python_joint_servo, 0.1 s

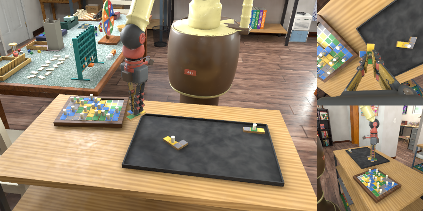R joints 6 32 35 81 0 32 7, 631 -67 108, 0 0 -100, 24 97 0, 11. Torso joints 383. Camera 1436 409 668, -78 -37 -51, -43 90 0
arm.servo_j([0.112, 0.557, 0.604, 1.411, 0.000, 0.567, 0.129])
arm.gripper.move(0.011)
torso.move(0.383)

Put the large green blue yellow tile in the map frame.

arm.servo_j([0.133, 0.544, 0.612, 1.427, -0.007, 0.553, -0.062])
arm.gripper.move(0.000)
